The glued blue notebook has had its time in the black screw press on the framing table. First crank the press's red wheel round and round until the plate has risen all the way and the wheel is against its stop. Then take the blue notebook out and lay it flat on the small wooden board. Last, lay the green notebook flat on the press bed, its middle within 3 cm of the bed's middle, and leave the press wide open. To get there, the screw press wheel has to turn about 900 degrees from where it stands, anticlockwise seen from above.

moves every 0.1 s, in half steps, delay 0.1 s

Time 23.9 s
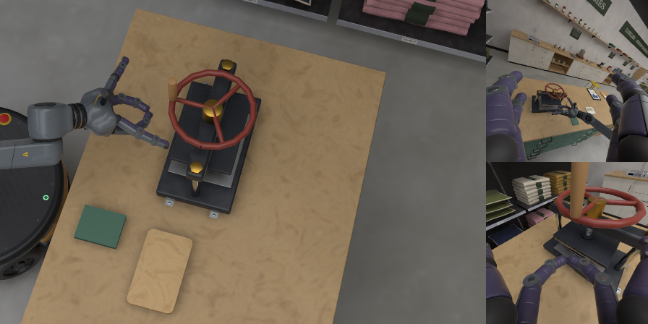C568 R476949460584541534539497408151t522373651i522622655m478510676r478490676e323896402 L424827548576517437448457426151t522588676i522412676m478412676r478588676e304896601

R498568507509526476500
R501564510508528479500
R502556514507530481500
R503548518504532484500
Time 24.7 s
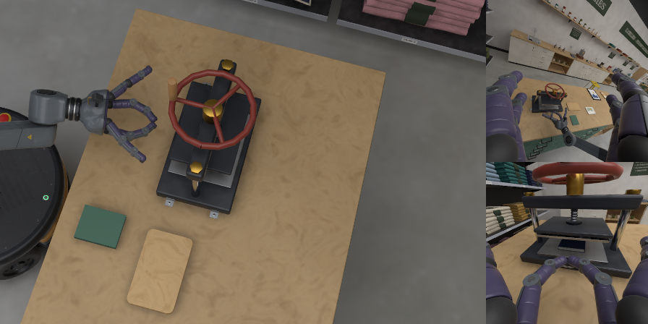C568 R477971464599513493493499400151t522373652i522622655m478510676r478490676e332908420 L423827548576517437449457426151t522588676i522412676m478412676r478588676e304896601

R505530511500528494500
R505520509501522496500
R502512508501512497500
R501504502500504500500
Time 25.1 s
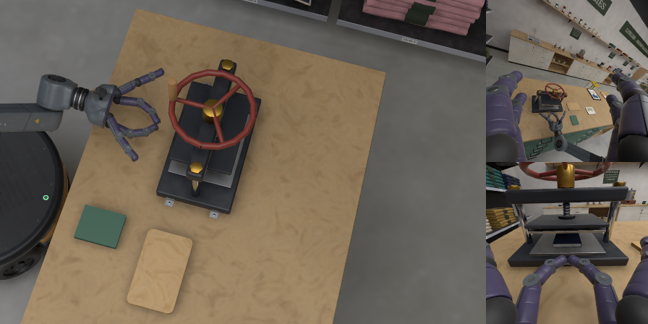C568 R478977466596508475475500403151t522373652i522622655m478510676r478490676e337913437 L424827548576517437449457426151t522588676i522412676m478412676r478588676e304896601

R499502498
R499500498
hold
Rm500506499r500494499
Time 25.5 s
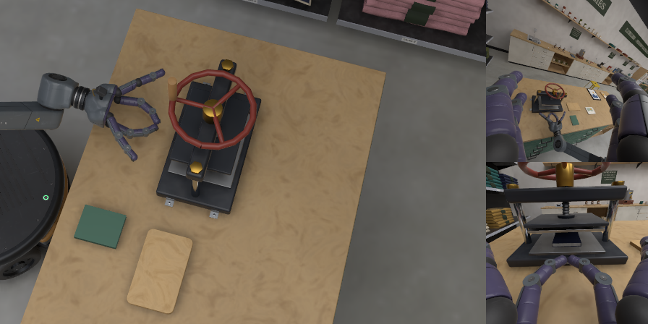C568 R478977466596509474474500403151t522373652i522622655m478510676r478490676e338913438 L424827548576517437449457426151t522588676i522412676m478412676r478588676e304896601

Rm500509501r500492501
Rm500512503r500488503
Rm500514504r500486504
Rm500513503r500487503
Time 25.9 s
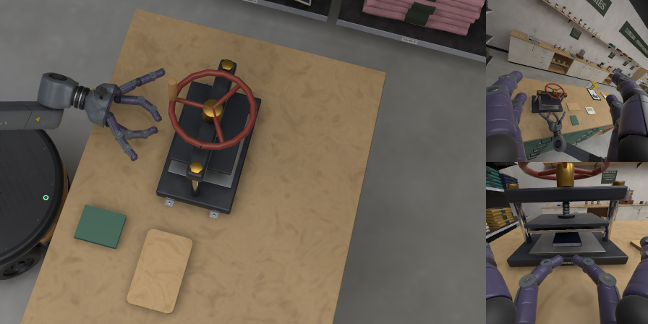C568 R478977466596509474474500403151t522373652i522622655m478520678r478481677e338913438 L424827548576517437449457426151t522588676i522412676m478412676r478588676e304896601

Rm500511501r500489501
Rm500510500r500490500
Rm500510500r500490500
Rt500501501m500510500r500489500
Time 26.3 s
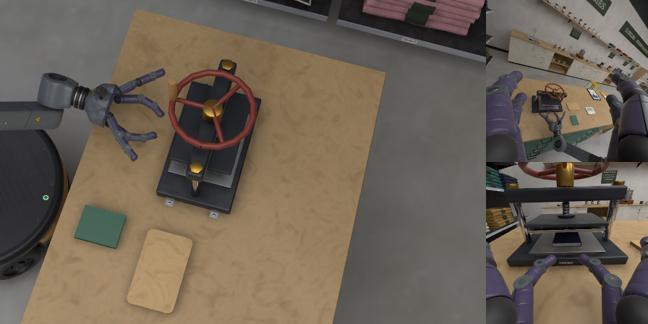C568 R478977466596509474474500403151t522373652i522622655m478533679r478467679e338913438 L424827548576517437449457426151t522588676i522412676m478412676r478588676e304896601

Rm500511500r500489500
Rm500510499r500489499
Rt500501501m500510499r500489499
Rm500510499r500489499
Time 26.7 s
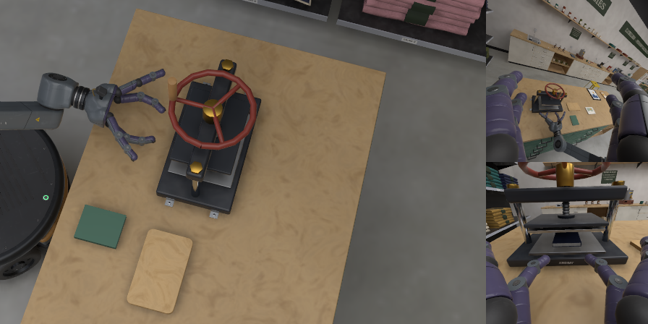C568 R478977466596509474474500403151t522374653i522622655m478545679r478454679e338913438 L424827548576517437448457426151t522588676i522412676m478412676r478588676e304896601

Rm500511499r500489499
Rm500510498r500489498
Rm500510498r500490498
Rm500508498r500493498
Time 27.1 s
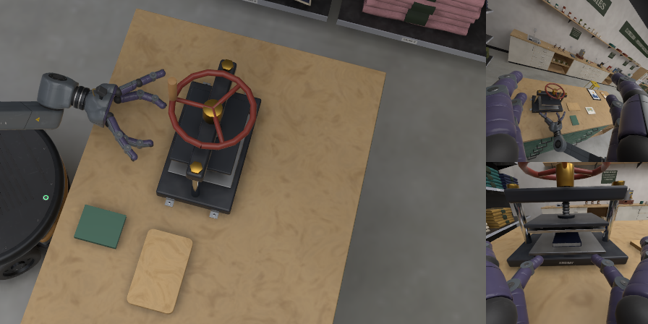C568 R478977466596509474474500403151t522375653i522622655m478558677r478441677e338913438 L424827548576517437448457426151t522588676i522412676m478412676r478588676e304896601

hold
hold
hold
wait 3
R523504493
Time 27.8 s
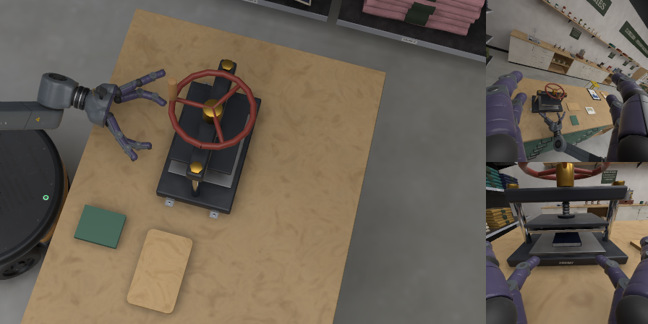C568 R478977466596509474474500403151t522375653i522622655m478564676r478436676e338913438 L424827548576517437449457426151t522588676i522412676m478412676r478588676e304896601

R548506487
R568508483
R576512481
R572510482
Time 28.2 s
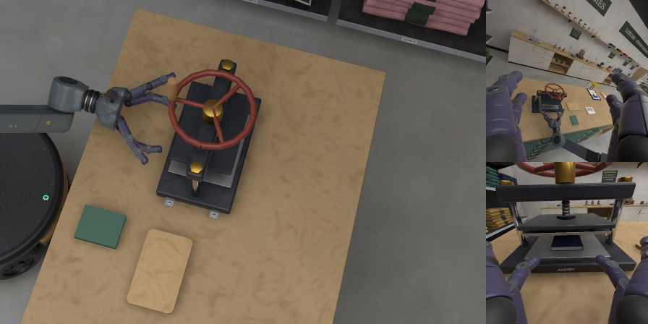C568 R487978463596508474474500403151t522375653i522622655m478564676r478436676e345915438 L423827548576517437449457426151t522588676i522412676m478412676r478588676e304896601

R562508483
R548506487
R536504489
R517502495
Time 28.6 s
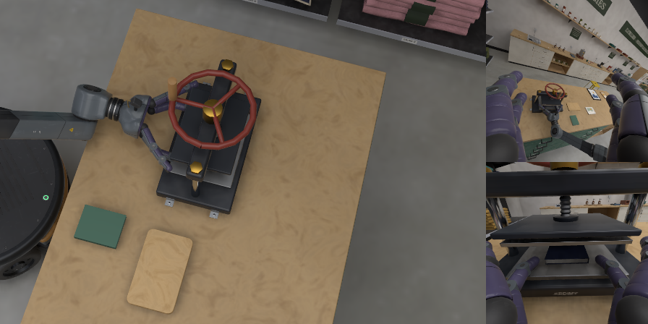C568 R501980460596508474474500403151t522375653i522622655m478564676r478436676e357917438 L424827548576517437449457426151t522588676i522412676m478412676r478588676e304896601

R506500498
Rt500499498
Rt501497496
Rt501499498m500489500r500511500
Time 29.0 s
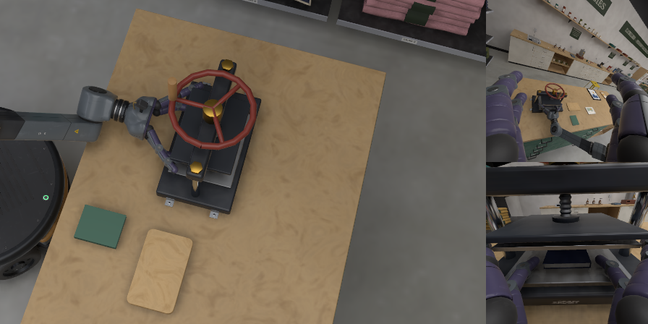C568 R504981459596509474474500403151t522375653i522622655m478564676r478436676e359917438 L424827548576517437449457426151t522588676i522412676m478412676r478588676e304896601

Rt500504503m500485501r500515501
Rt500506505m500485501r500515501
Rt500506505m500486500r500514500
Rm500485499r500515499
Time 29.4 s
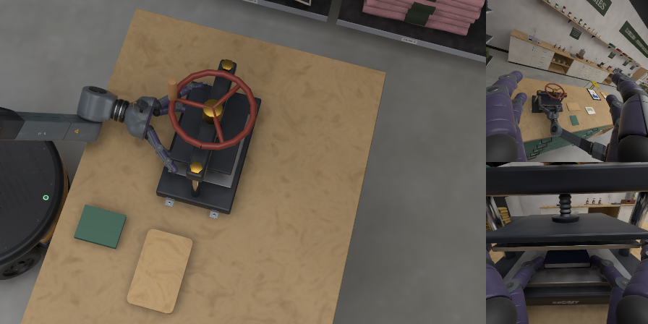C568 R504981459596509474474500403151t522377654i522622655m478553677r478447676e359917438 L424827548576517437449457426151t522588676i522412676m478412676r478588676e304896601

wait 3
Rt499501501
Rt499504503
hold
hold
R486500502
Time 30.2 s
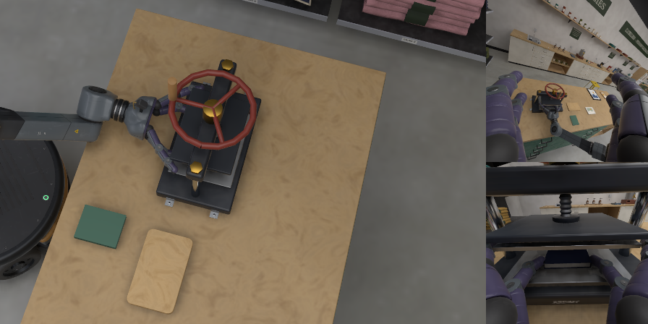C568 R504981459596509475474500403151t522382658i522622655m478552677r478448676e359917438 L424827548576517437449457426151t522588676i522412676m478412676r478588676e304896601

R473500506t501501501
R463500509t501501501
R459498510t501498499
R465498509t500497498
